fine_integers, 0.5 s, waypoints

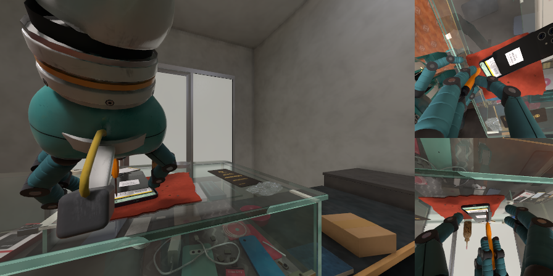R 412 6 48, 72 9 -69, -12 99 1, 75, tips 0 -46 146, 12 45 147, -12 45 146. L 468 12 102, -6 5 -100, 93 -37 -8, 0, tips 0 -7 137, 12 -21 155, -12 -16 156. Base. Head -22 0. Camera 191 -34 112, 92 -38 0, -38 -92 0
41179,567,4759,-1317,23325,666,7467,0,-4642,14571,1152,4549,14699,-1151,4520,14617,46841,1164,10155,-25360,-17211,399,0,0,-703,13660,1152,-2135,15543,-1151,-1638,15568,0,0,0,-3912,5

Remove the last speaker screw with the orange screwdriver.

41153,525,4724,-1320,23332,669,7417,0,-4637,14576,1152,4494,14635,-1151,4513,14624,45804,226,10179,-30554,-839,-210,50,0,-873,13570,1052,-1856,15459,-1151,-1377,15548,13,-21,5,-3912,0
